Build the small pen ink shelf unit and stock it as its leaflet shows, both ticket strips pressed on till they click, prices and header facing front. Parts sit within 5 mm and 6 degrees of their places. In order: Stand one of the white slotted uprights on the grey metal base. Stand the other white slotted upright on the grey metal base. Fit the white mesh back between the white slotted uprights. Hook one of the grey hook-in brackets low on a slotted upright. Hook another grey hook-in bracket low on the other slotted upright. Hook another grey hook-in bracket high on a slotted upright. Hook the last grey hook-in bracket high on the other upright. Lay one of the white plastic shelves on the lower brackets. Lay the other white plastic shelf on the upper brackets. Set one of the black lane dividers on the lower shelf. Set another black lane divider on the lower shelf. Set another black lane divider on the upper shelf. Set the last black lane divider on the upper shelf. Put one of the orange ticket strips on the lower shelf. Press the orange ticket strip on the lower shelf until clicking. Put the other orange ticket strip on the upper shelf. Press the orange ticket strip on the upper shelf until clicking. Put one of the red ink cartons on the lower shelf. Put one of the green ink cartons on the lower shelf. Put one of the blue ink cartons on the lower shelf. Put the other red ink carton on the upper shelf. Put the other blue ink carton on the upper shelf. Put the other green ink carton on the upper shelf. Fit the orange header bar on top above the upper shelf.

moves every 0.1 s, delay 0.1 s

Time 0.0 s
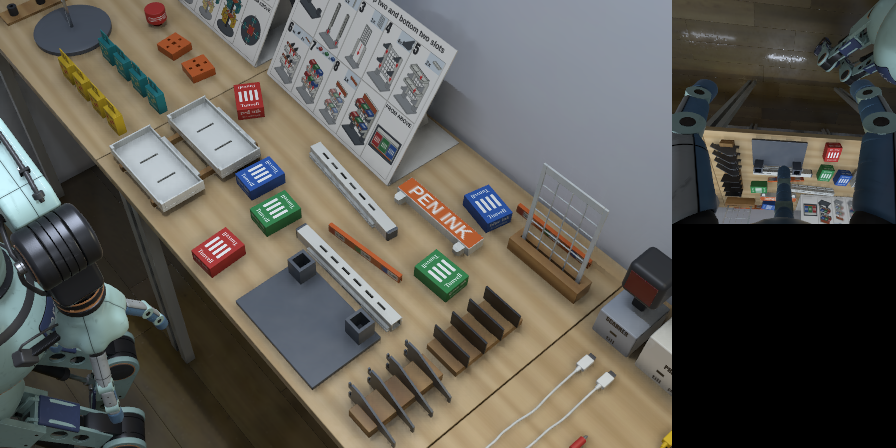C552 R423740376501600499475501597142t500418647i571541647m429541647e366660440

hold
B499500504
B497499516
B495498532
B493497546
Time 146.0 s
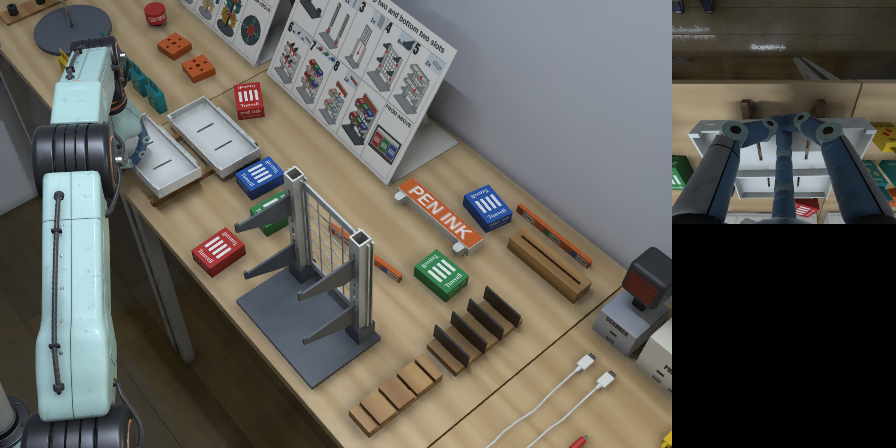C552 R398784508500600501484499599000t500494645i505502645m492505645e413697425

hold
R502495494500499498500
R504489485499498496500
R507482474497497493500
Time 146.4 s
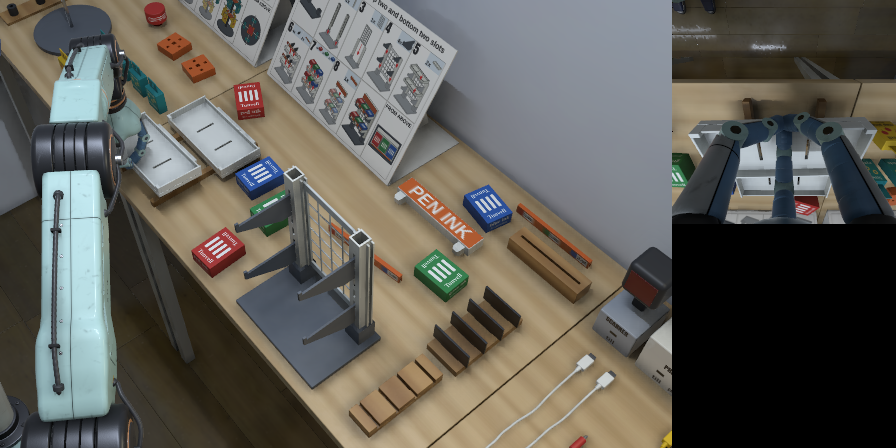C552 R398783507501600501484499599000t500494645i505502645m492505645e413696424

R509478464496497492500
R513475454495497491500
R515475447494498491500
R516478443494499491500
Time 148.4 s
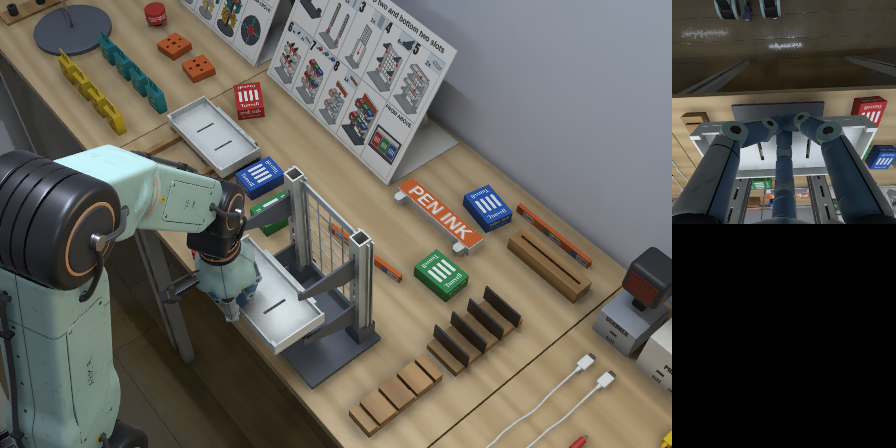C552 R461765414502600504487496599000t500494645i505502645m492505645e436640356

R516506508
R507502505
R502500502
hold
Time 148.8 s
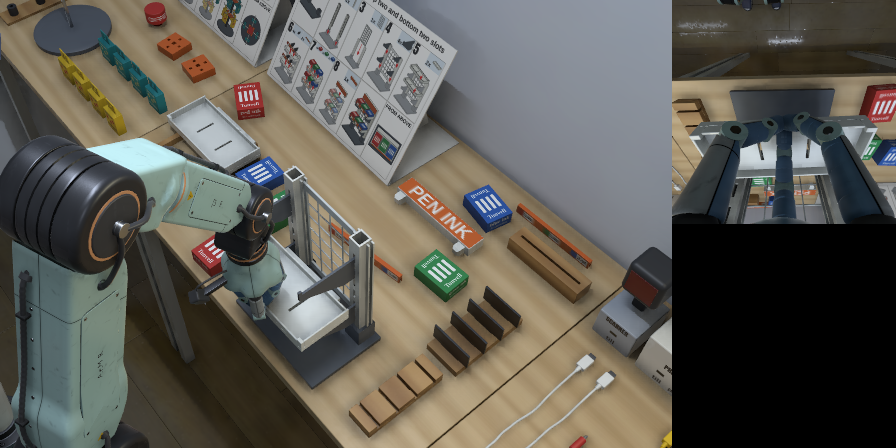C552 R468768417503600505486495599000t500494645i505502645m492505645e440641361

hold
R501500502501502500500
R502499504501504499500
R503499505501506499500
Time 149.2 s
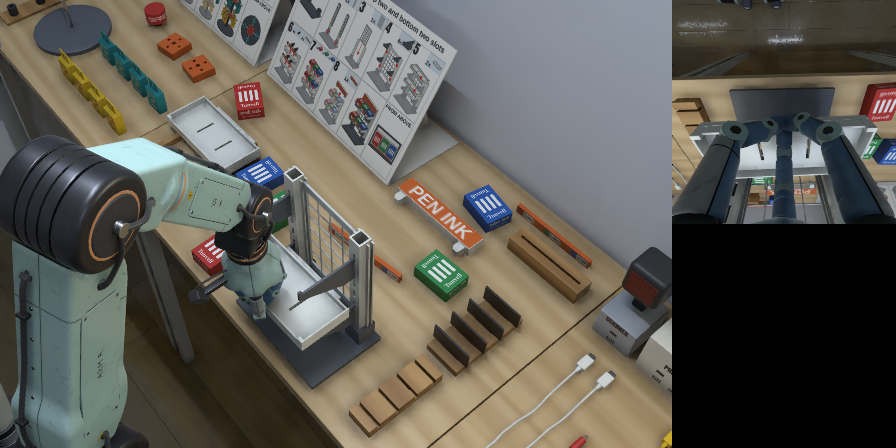C552 R468768417503600506487495599000t500494645i505502645m492505645e440642361

R503500506501506499500
R505500507
R506500508
R507500505501498500500
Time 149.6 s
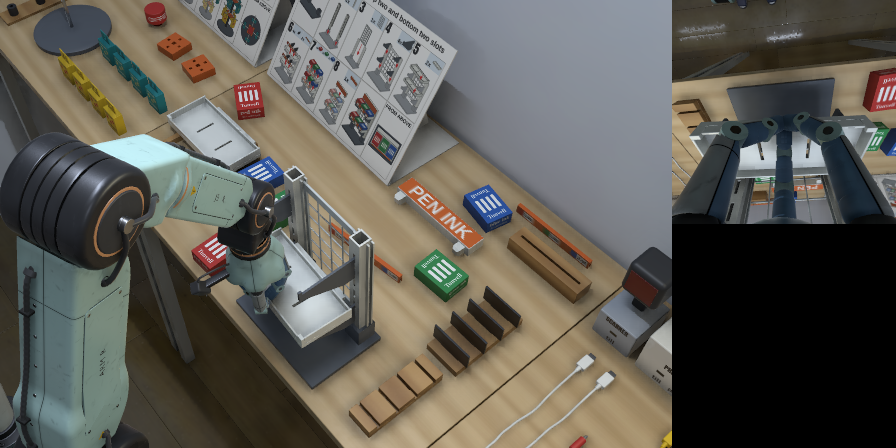C552 R470768420505600506494494600000t500494645i505502645m492505645e441642363

R506500501501495500500
R506502500500495499500
R505505499
R503508500501499499500
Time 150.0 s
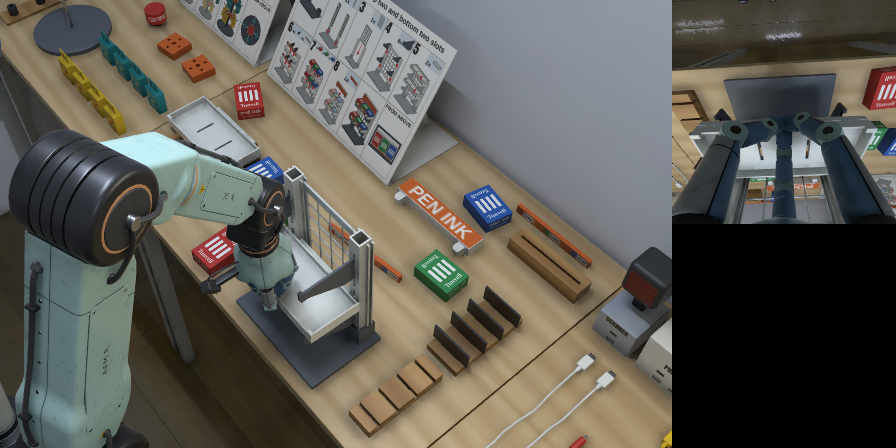C552 R473768421505600507489494599000t500494645i505502645m492505645e442643364

R501508500
R500504500501500499500
hold
hold
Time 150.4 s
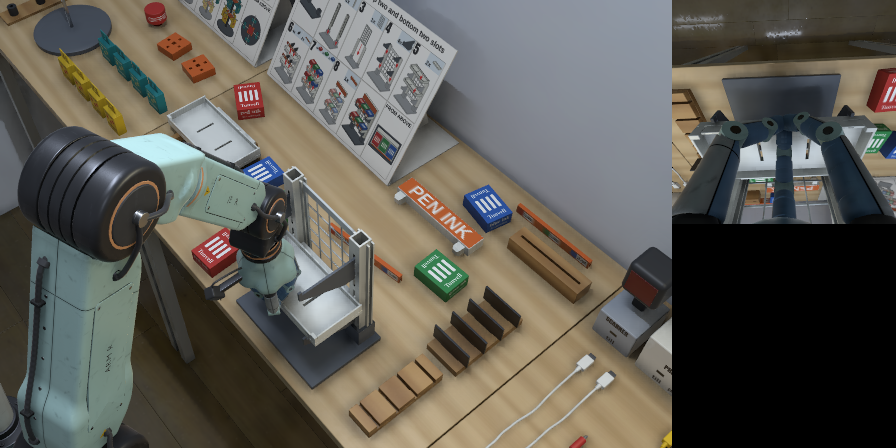C552 R473771421506600508488493599000t500494645i505502645m492505645e443644366

R500501500
R500502500t500516490i480489484m520488485
Rt500499500i499500500m501500500
Rt500498500i502501500m498501500
Rt500496500i503502500m497502500
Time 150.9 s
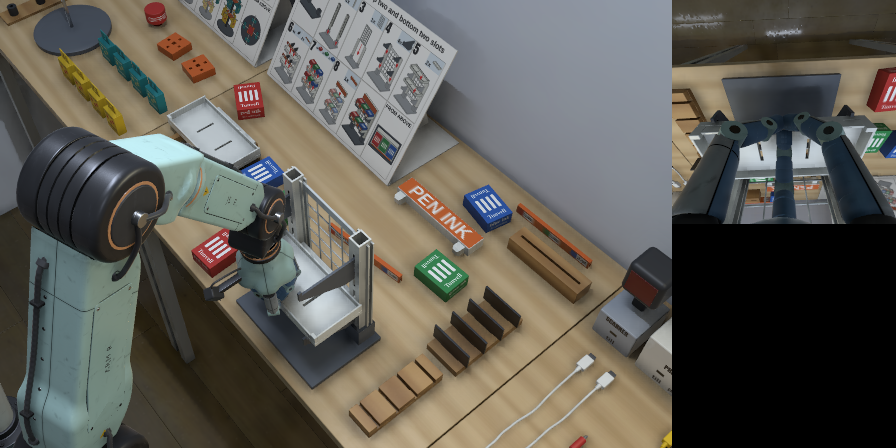C552 R473771421506599508488493599001t500492645i506502646m491505645e443644366

Rt500492500i508505500m493504500
Rt500490501i508506501m491505502
Rt500491501i508506501m490505502
Rt500497501i504504501m490505503
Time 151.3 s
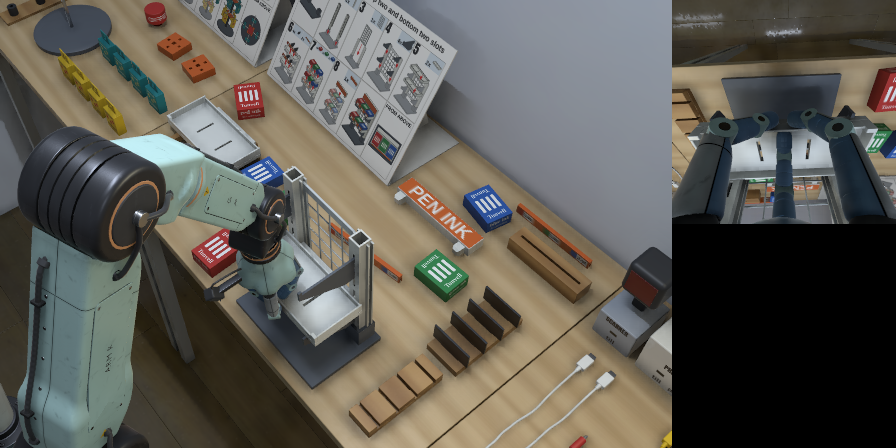C552 R473771421506599508488492599013t500485646i512506646m488507644e443644366

R501498500m491505503
R501493500m492505503
R500488500m497502502
R500484500m504498500
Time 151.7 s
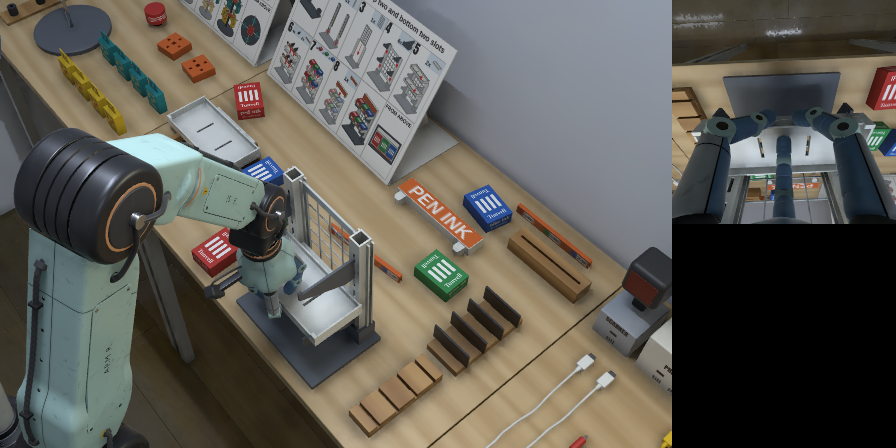C552 R474770421506599508488492599025t500482646i516509646m479512647e443643365

R500485500m506496499
R500488500
R500492501
hold
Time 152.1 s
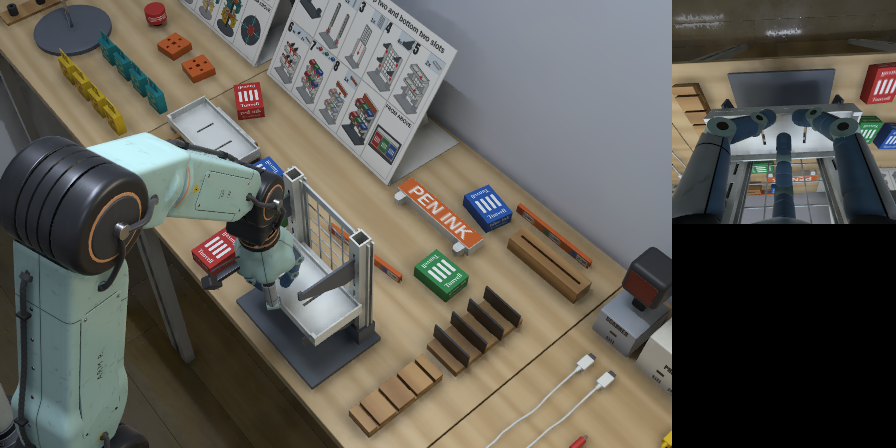C552 R474764421506599508488492599022t500482647i516509646m482510647e440642361

Rm501500500
hold
hold
R498492499498499501500
R497482499496498501500
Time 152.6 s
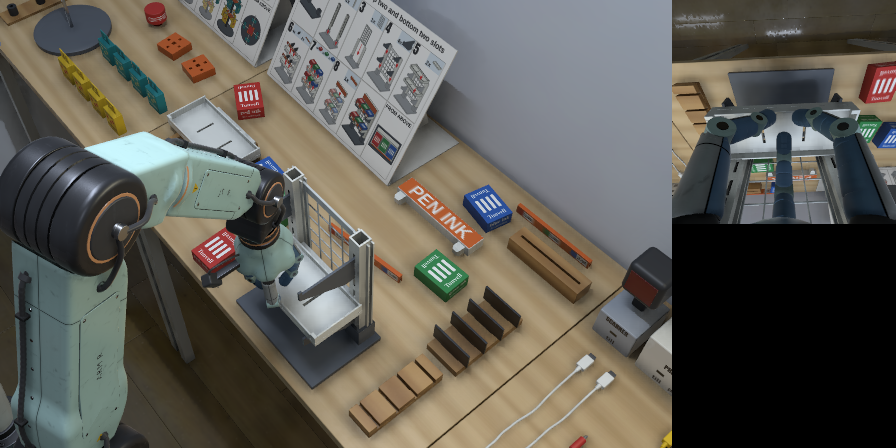C552 R473763421506600508488493599021t500482647i516509646m484509647e440641360

R494470500494497501500
R491461502493496502500
R488452510494495502500
R485450520495494502500
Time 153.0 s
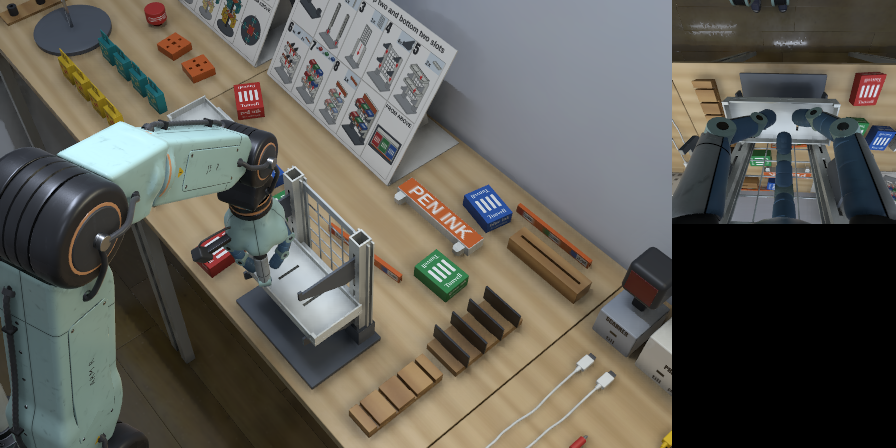C552 R470748422503600500483501598021t500482647i516509646m484509647e437640356

R482459535500494503500
R481471548504494504500
R480484555508495505500
R479495557510496505500
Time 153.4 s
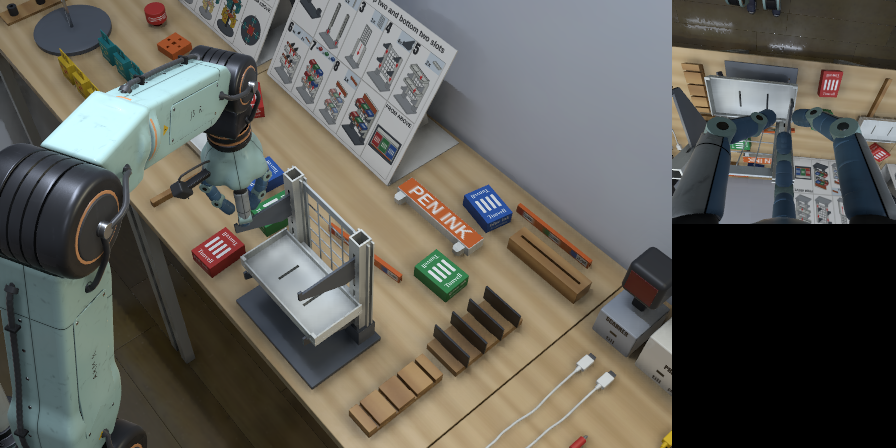C552 R462731438499600502474498596021t500482647i516509646m484509647e436640358

R477501557510497505500
R475504557510497506500
R473507555509498507500
R471509554507498507500
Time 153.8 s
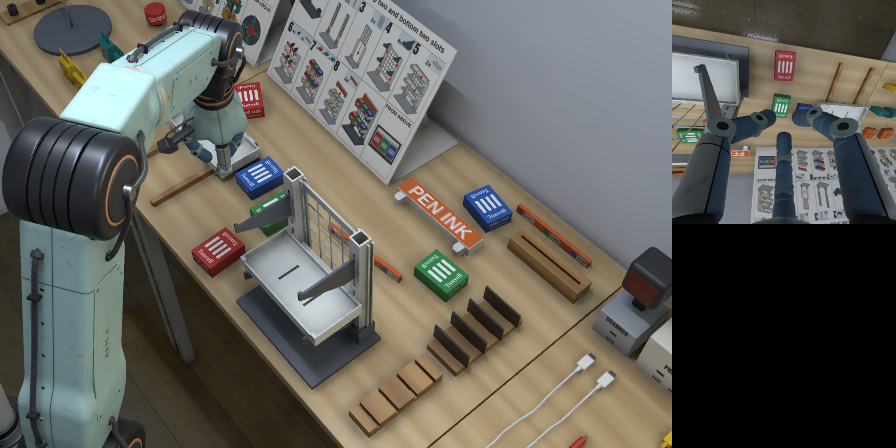C552 R451732463491599514470483594021t500482647i516509646m484509647e438644371

R470514554506499507500
R471519552505500507500
R475526551503502507500
R481532550503503506500
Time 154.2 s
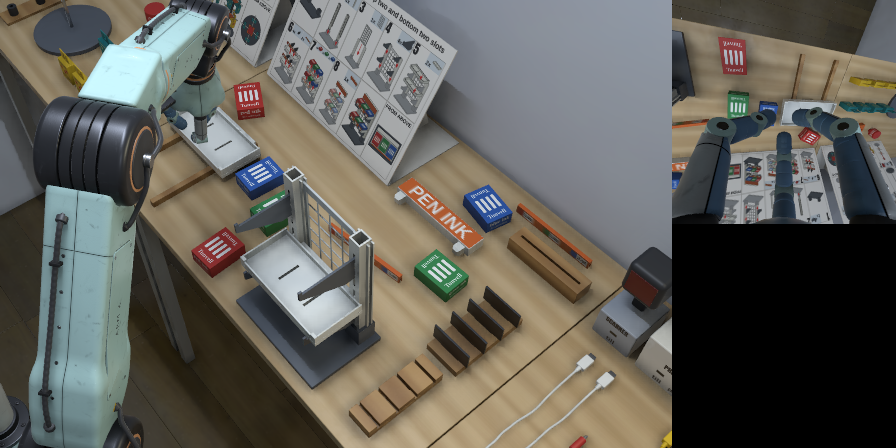C552 R438738486481596521471475592021t500482647i516509646m484509647e438653388

R486538549503504505500
R490541546503505503500
R493546544503506502500
R495548540503506502500
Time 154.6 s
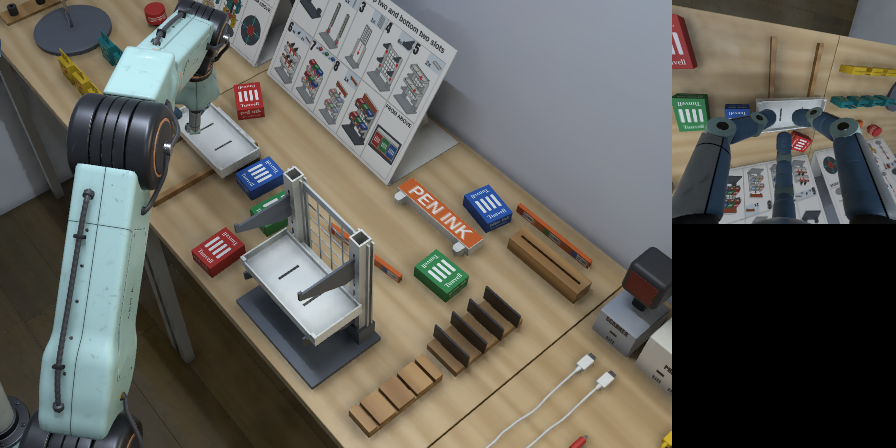C552 R431754507477594524478471593021t500482647i516509646m484509647e437669407

R496548535503505502500
R497545530503505501500
R497539522503504500500
R497534516503503500500
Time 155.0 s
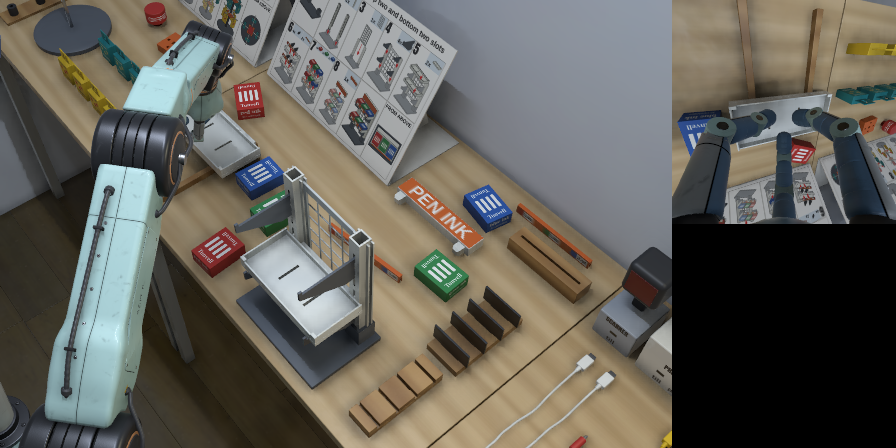C552 R430774521476593528486468594021t500482647i516509646m484509647e437688420

R497525511
R498517507
R499509503
hold
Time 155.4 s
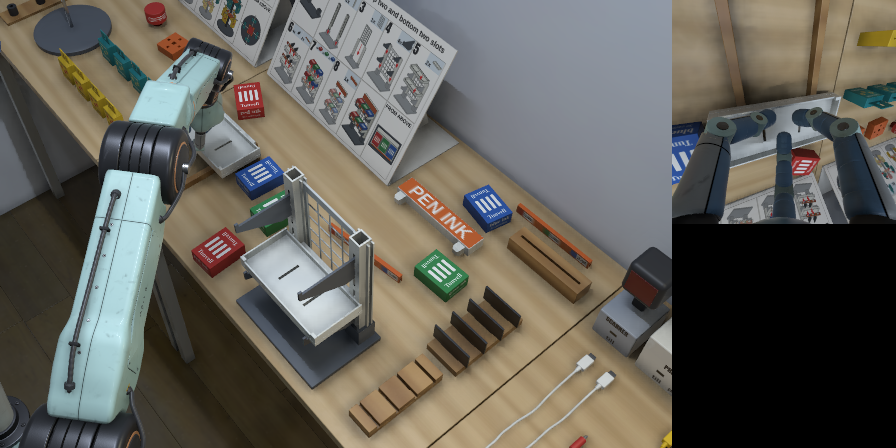C552 R428783526477593530488466593021t500482647i516509646m484509647e436697425

hold
hold
R497507501500501501500
R494514503
R492519505
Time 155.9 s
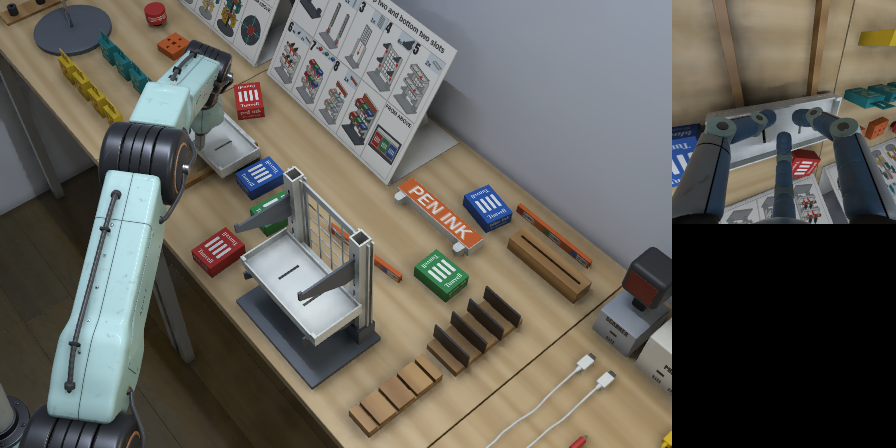C552 R428785526477592531488466593021t500482647i516509646m484509647e436698425

R492521506
R494519506
R496513505
R498507502
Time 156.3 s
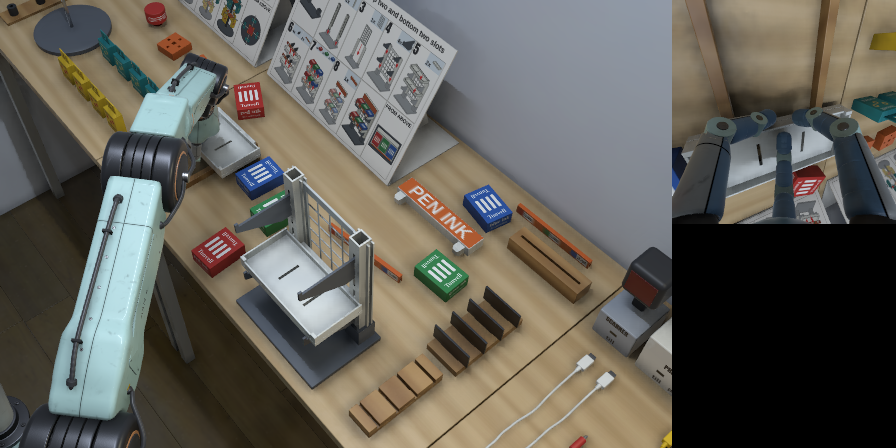C552 R425793528476592530489466594021t500482647i516509646m484509647e434706428

hold
hold
Rt500505500i496498500m502497501
hold
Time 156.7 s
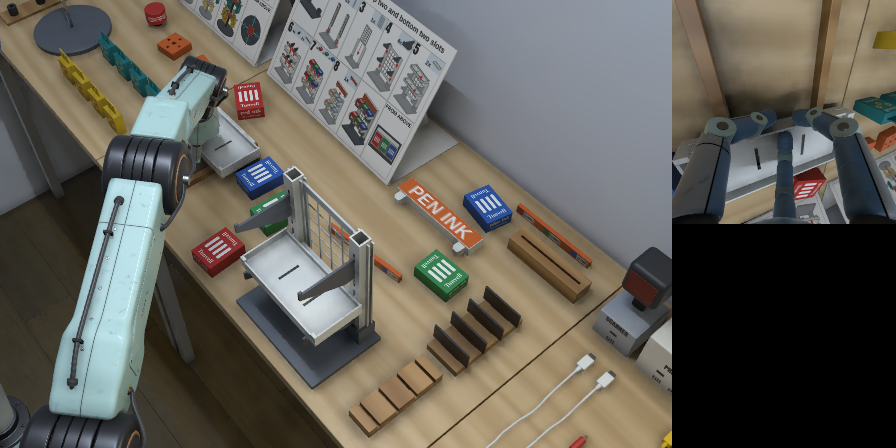C552 R425794529477592531489466593020t500482647i516509647m485510646e434707428

Rt500505500i496497500m502497501
Rt500505500i496497500m503496500
Rt500505500i496497500m503496500
Rt500505500i495498500m503496500
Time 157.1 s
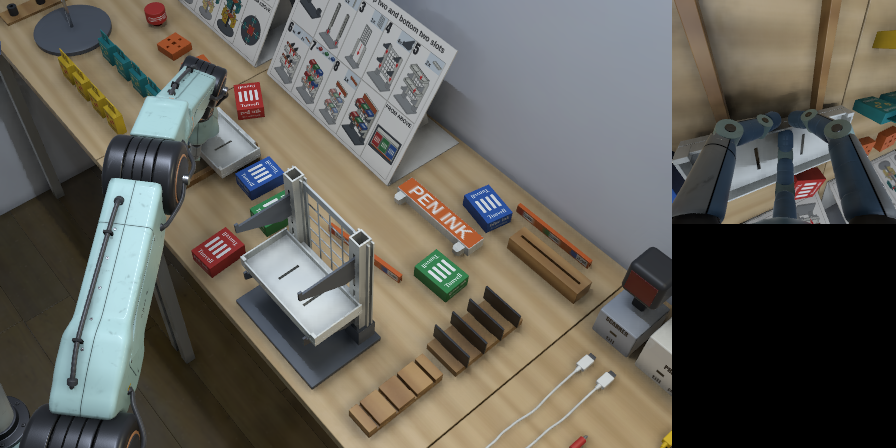C552 R425794529477592531489466593010t500488647i512506647m489508646e434707428

Rt500505500i495498500m503496501
Rt500500499i495497500m498499501
Rt500502499i498499499m500497499
Rt500514492i484491488m516488489
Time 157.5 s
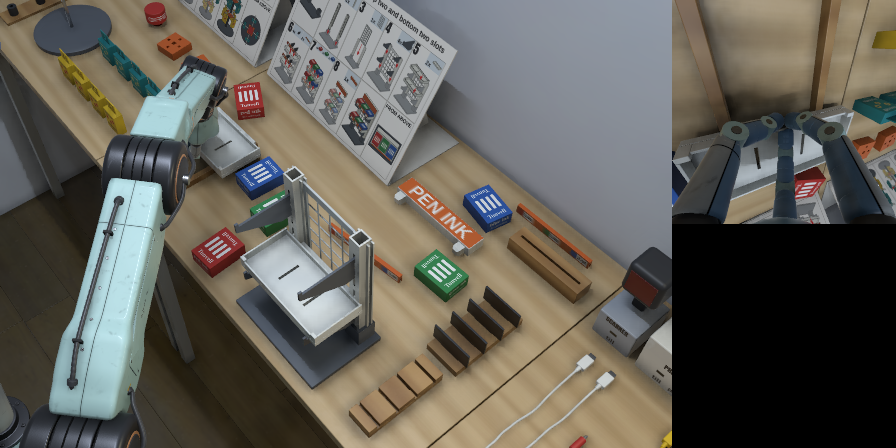C552 R425794529477592531489466593004t500491647i508504648m491508647e434707428

Rt500526483i471484474m529480475
Rt500532475i464480461m536476463
Rt500530476i465480463m535477464
Rm534477465
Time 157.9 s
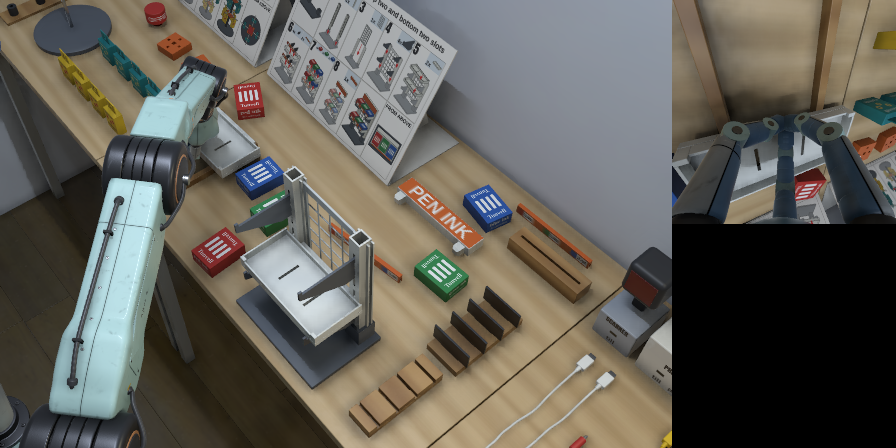C552 R424795529477592531489466593000t500494645i505503645m493507645e434707428

hold
Rt500529477
hold
R500500500
R500494500
R500487500
R500480500
R500477500t500525482i470483472m530480473
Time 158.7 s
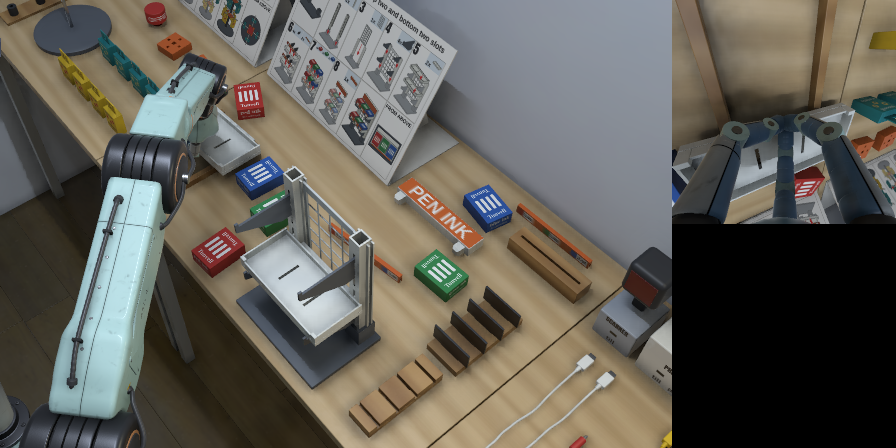C552 R424792529476592531489466593000t500495645i505502645m493507645e434706428

R500480501t500524483i471484473m529481474
R500486500t500527480i468482468m532479470
R500493500t500529477i465481464m534478465
hold
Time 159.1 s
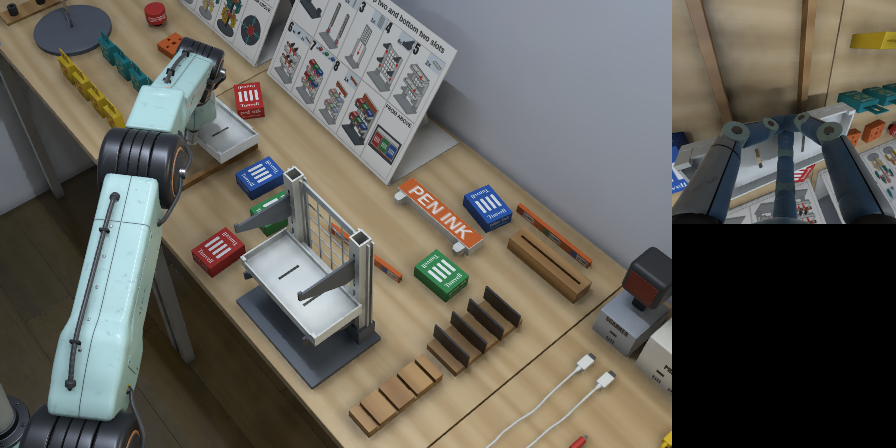C552 R424784529476592530489466593000t500494645i505502645m493507645e434702427

hold
hold
R494500495
R488500490
